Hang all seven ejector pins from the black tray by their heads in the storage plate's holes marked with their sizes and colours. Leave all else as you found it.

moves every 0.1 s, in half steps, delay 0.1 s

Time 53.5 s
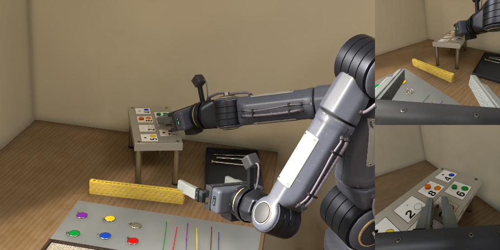C523 R494658631431537563567500574013e604613567 L519656543447517583585515551110e585577507

R544466485497500493500
R560468486494498481500
R568482491491496460500
R570498499485494443500
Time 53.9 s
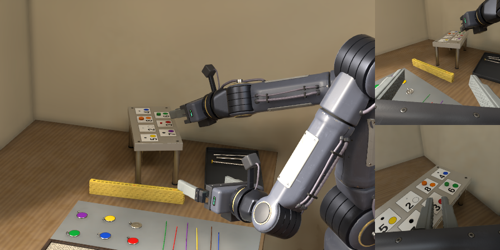C523 R503652628435546561566495575013e612603569 L519656543447517583585515551110e585577507

R566508505480490436500
R562514505477486434500
R558522507475482434500
R556526508472480438500
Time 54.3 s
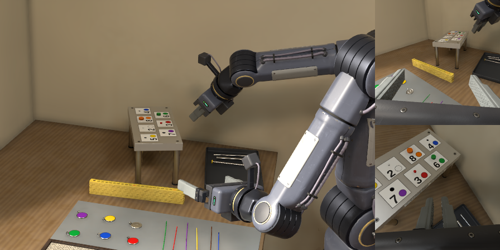C523 R516654629459578548553477582013e617593590 L519656543447517583585515551110e585577507

R555532510469480440500
R553538511467478440500
R551544512464476444500
R553550511462476445500
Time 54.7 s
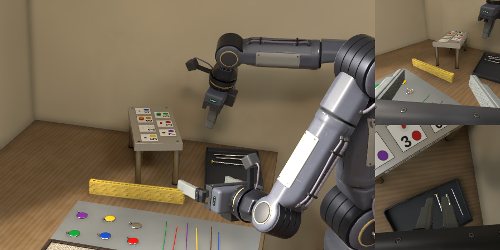C523 R527661631492597525529479593013e611600603 L519656543447517583585515551110e585577507

R552562514463478451500
R550572513463482457500
R540570511475488474500
R527562506488494488500
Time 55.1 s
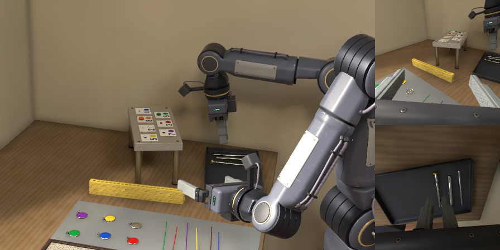C523 R537674633523597500510498599013e601617614 L519656543447517583585515551110e585577507

R514544502
R507532501499500498500
R505516502
R503504501
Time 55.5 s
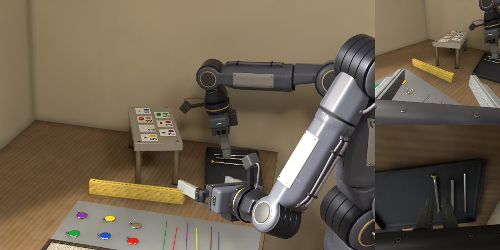C523 R540684634526596498508500600013e600619617 L519656543447517583584515551110e585577507

hold
hold
R503508497
R505518496
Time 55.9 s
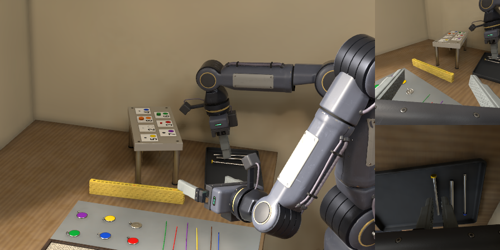C523 R540684634526597498508500600013e600620617 L519656543447517583585515551110e585577507

R505520496
R504516498501500502500
R504514498
R504508498
